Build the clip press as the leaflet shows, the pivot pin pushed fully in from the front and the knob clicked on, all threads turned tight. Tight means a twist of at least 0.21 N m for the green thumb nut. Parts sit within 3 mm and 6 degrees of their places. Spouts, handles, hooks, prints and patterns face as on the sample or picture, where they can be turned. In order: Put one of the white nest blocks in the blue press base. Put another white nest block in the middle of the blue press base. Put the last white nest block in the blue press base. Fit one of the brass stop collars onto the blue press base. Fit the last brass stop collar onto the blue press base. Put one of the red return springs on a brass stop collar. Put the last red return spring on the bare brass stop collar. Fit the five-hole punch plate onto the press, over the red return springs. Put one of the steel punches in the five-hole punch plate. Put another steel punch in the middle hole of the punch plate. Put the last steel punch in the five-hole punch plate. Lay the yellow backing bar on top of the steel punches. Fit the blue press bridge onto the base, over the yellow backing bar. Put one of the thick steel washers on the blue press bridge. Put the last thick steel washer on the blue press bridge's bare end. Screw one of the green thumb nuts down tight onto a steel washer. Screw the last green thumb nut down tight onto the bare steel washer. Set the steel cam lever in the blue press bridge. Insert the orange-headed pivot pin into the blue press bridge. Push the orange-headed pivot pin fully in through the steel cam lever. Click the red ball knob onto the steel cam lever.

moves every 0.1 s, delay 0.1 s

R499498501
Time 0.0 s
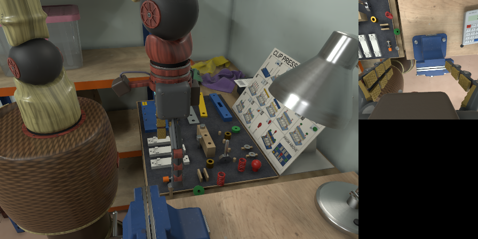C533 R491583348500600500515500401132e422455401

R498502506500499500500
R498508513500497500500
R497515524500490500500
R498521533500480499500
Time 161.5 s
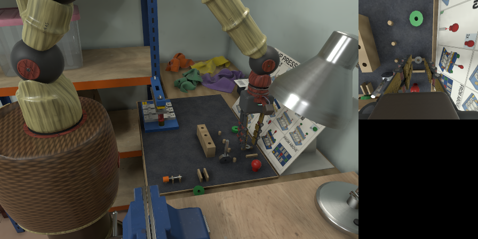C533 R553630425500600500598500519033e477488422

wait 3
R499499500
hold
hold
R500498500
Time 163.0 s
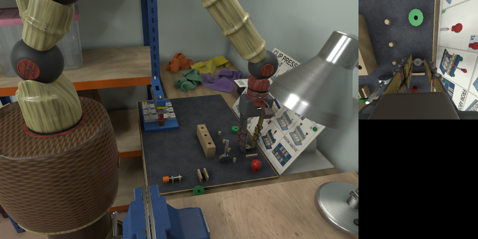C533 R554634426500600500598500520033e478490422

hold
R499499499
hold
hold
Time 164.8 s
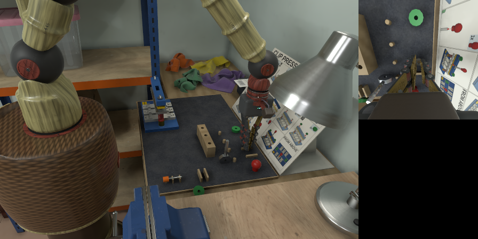C533 R554633425500600500598500520014e478490422

hold
hold
hold
hold
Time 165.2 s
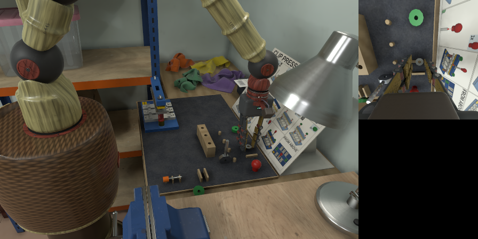C533 R554634425500600500598500520033e478490422

R499495500
R498492500
R499490500
R499491499
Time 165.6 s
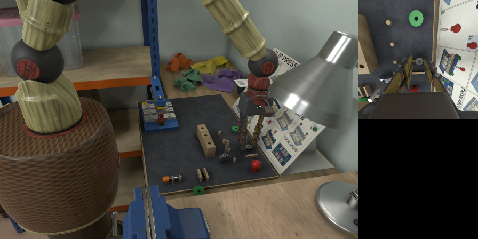C533 R553632426500600500598500520033e477488422

R500493499
hold
hold
R499499500500503500500
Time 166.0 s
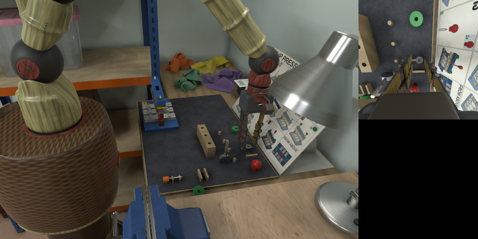C533 R554630425500600500598500520033e477488422

R499499500500515500500
R499499500500528500500
R500498499500535500500
R500498499500537500500
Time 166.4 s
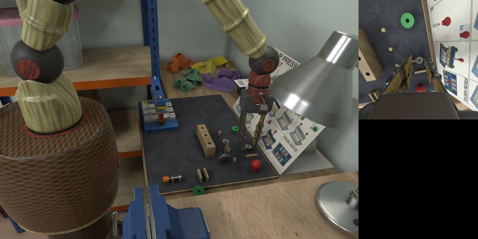C533 R554630426500600500600500494033e477488422

R500499500500537499500
R499499500500537499500
R499499500500537500500
R500498499500537500500
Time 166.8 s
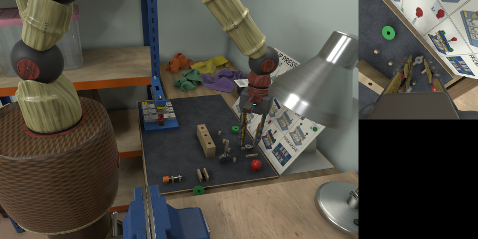C533 R554631426501600500583500444033e477488422

R500499499500537500500
R500499500500537500500
R500499500500537500500
R500499500500534500500
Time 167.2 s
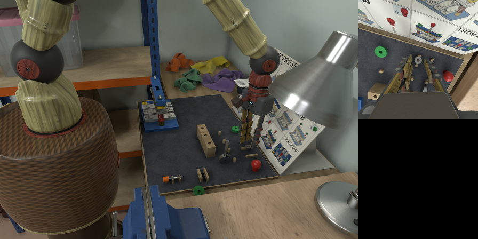C533 R554631426500600500544500410033e477488422

R499499499500522500500
hold
hold
hold
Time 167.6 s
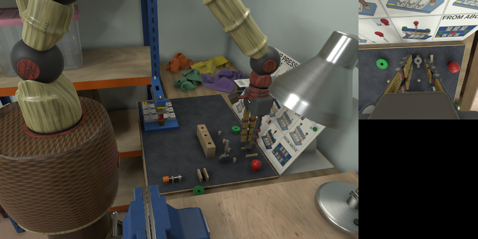C533 R554631426500600500519500402033e477489422

hold
hold
hold
R498498500
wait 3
R500502499
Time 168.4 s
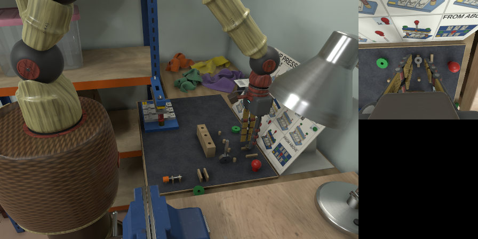C533 R554631426500600500519500402033e477489422

R500506499501500500477
R499508499
R499506500
hold
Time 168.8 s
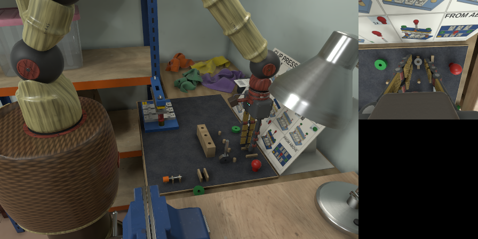C533 R554634426500600500519501402033e479490422

hold
hold
R499498499
hold
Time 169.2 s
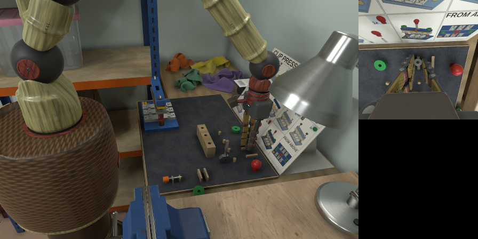C533 R554634426500600500519501402020e479490422

hold
hold
R497490501
R493481505500499499500
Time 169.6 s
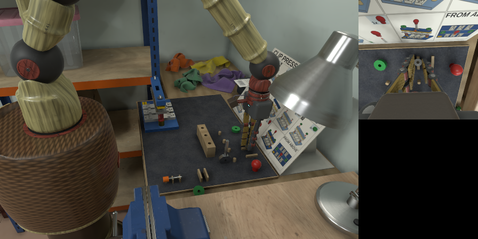C533 R554634426500600501519501402019e479490422

R482475515500495499500
R469476526500489500500
R461479534499483501500
R458481536500478501500
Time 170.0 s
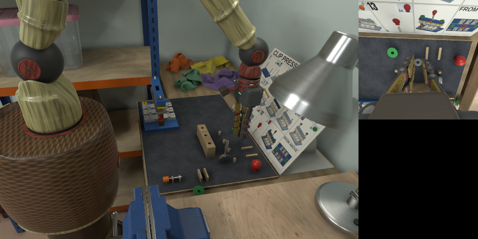C533 R546625433501600500529500404019e471483424

R458483536500476501500
R458482535500475501500
R458482535500475501500
R458482536501475501500
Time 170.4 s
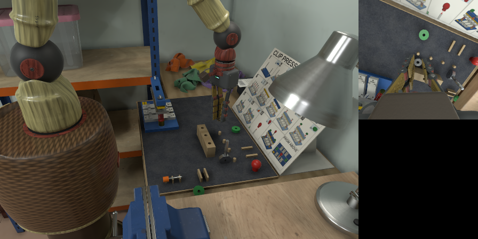C533 R529618448501600499559499420019e458474431

R458482536501475501500
R458482536501475501500
R458482536500475501500
R458482535500475501500
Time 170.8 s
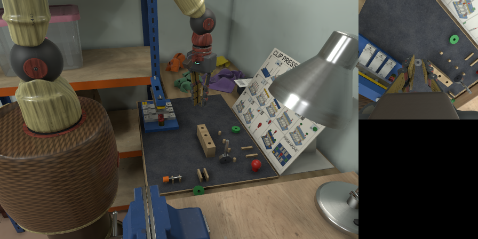C533 R510610465501600500586499449019e441465436

R458482535500475501500
R458482536501475502500
R458482536501475502500
R458482536501475501500
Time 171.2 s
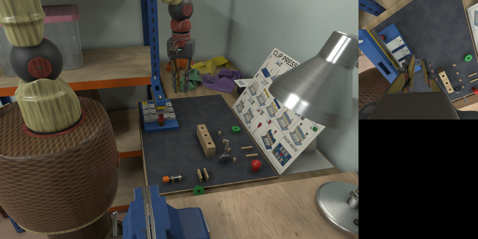C533 R495605478501600500597499477019e432461438

R458481536501476501500
R458482536500477501500
R461485534500481501500
R466490530501486501500
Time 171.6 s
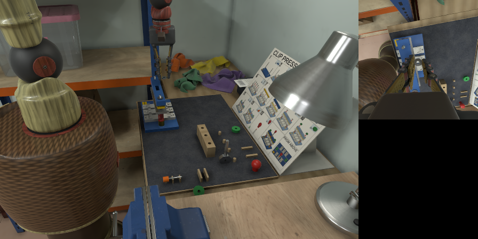C533 R478598492501600499599499510019e421458439

R477499520
R487507510
R495508502500499501500
hold
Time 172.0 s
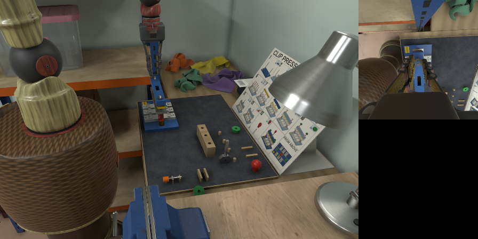C533 R470599500500600500598500519019e418458441

hold
hold
hold
hold
